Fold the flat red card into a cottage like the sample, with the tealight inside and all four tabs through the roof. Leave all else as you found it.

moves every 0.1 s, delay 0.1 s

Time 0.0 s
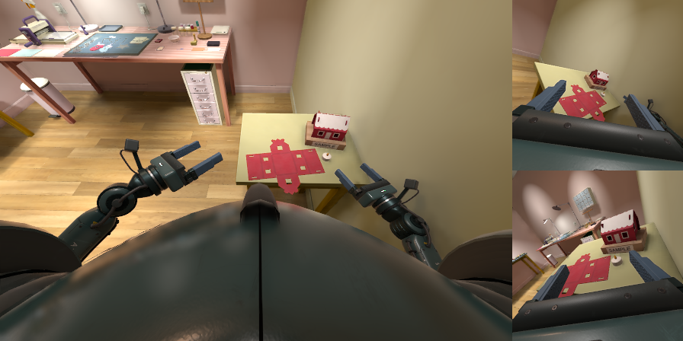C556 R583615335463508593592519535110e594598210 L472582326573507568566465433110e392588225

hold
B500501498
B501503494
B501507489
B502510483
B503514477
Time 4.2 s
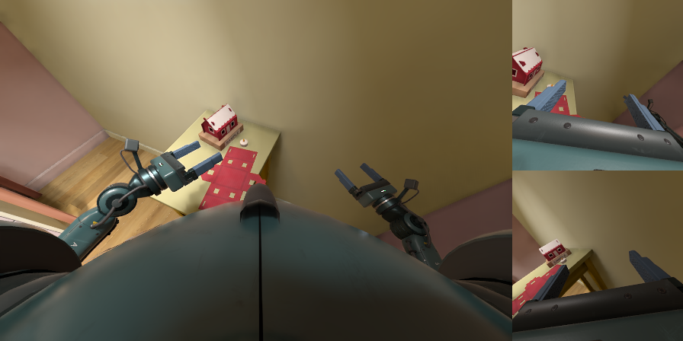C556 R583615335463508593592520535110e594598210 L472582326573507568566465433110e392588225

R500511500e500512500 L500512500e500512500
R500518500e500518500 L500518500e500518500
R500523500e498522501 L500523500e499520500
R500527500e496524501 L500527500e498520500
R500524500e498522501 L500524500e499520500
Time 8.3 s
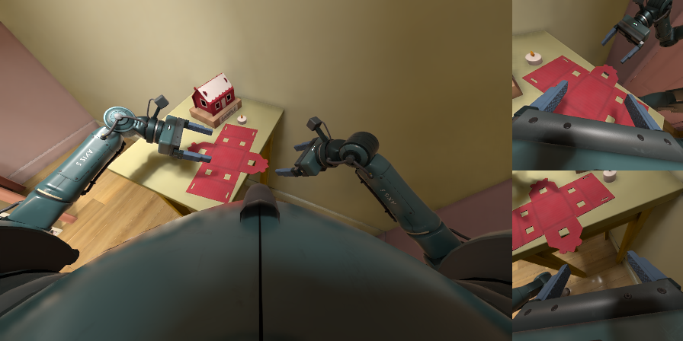C556 R526605336447574542557494582104e602594261 L470593339588548506509497400104e392580268

R466492500491488487500 L496508509502514510500
R467492500492488487500 L496507509502514510500
R469493500492489489500 L496506508502513510500
R472494500493490490500 L496506507502511509500
R478495500494492492500 L497505506502509507500
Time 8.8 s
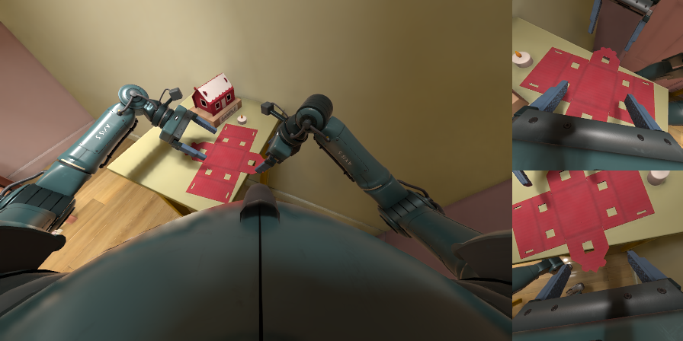C556 R508601336460589519537497593104e584588287 L468597344576563487483500402104e398576283

R485496500496495494500 L498503504501507504500
R492497499498497497500e493490511 L499502502500504503500
R496499500e502492507
Re504495504
R500500500500500500500 L500500501
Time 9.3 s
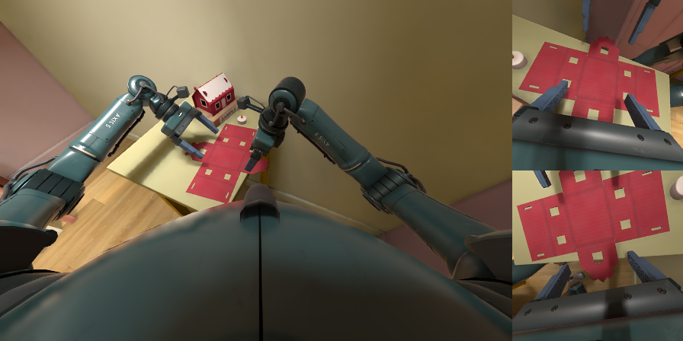C556 R501599336467594510528500596104e576582296 L466599346569570480472499404104e401574288

hold
hold
R500501500500500499497 L501501499
R500505500498500495500 L504505498501500501500
R501510499497500490497e493490509 L507509496502501502500
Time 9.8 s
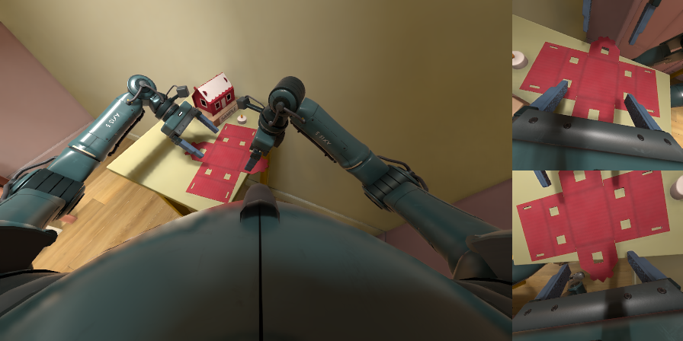C556 R501599336468594510528500596101e576581296 L467598346569569480472500404104e401574288

R502514498496500486500e493483513 L510514495502501504500
R503515498496500484500e491480515 L512516494501500504500
R503515499496500484500e489481515 L511514495501500503500
R503514499496500486500e489483513 L507509496501500502500
R502511499498500492500e494488508 L503504498
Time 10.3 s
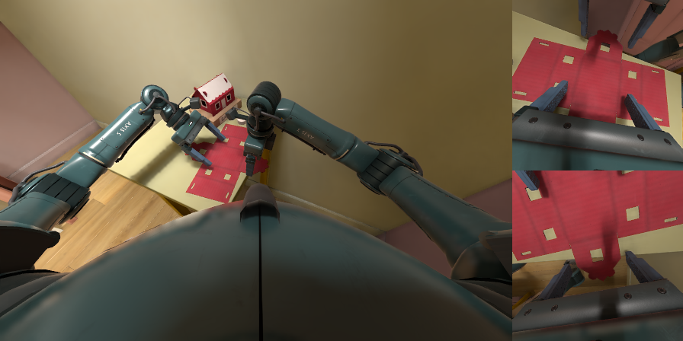C556 R502607335492600503528499596098e571573303 L472605343565574481472501404104e403576287

R501508499e499493504 L501501499500500501500
Re503495502
hold
R500501500499500500500
hold
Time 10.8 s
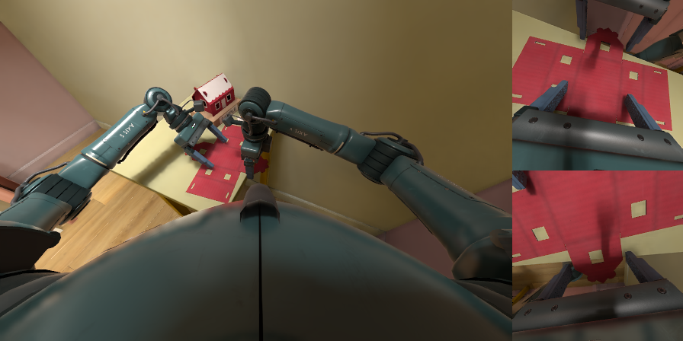C556 R502610335499600502528499596098e571569306 L473607343564575482472501404104e403576287

R500501500499500500497
hold
R500501500500500500497
hold
R500501499499500501497
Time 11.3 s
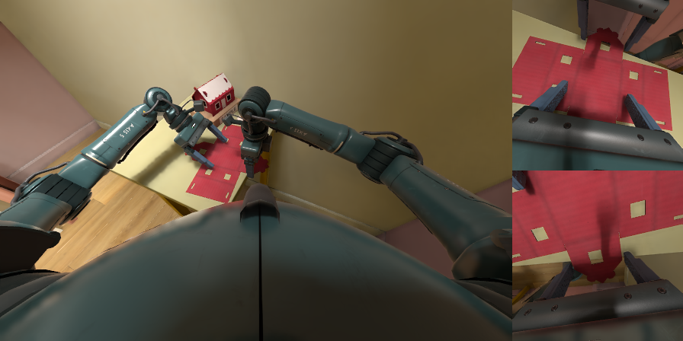C556 R502610335500600501528499596092e570569306 L473607343564575482472501404104e403576287

hold
R500501499499500500497
hold
R500501499500500500497
hold
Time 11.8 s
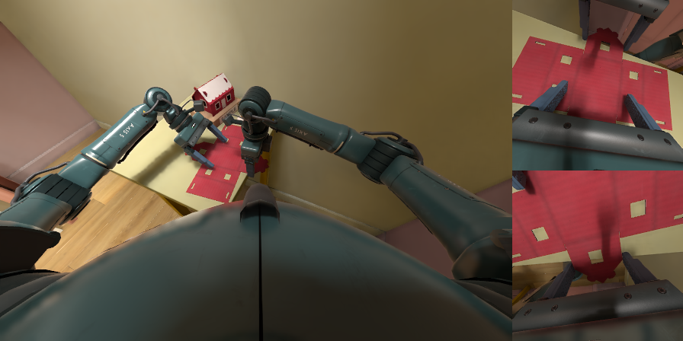C556 R502610335500600501528499596087e570569306 L473606343564575482472501404104e403576287

hold
hold
L500505500
R500501500 L500513500
R500499500500500501500 L500514500
R500496500500499503500 L500513500
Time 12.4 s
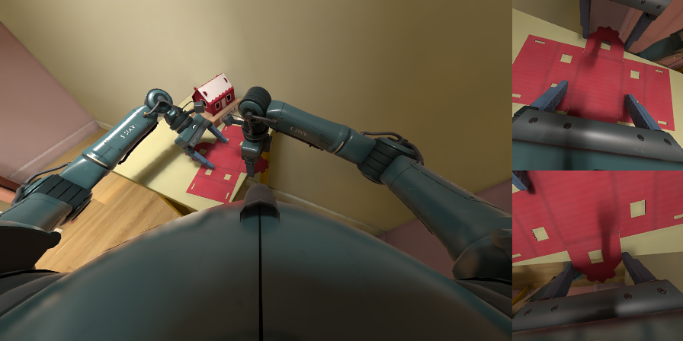C556 R502610335499600501528499596086e571569306 L473608343564574482472501404104e403577287

R498490501502499507500
R495485502503500513500
R489480503504500517500
R483479505505500518500 L500513500
R476482507505500518500
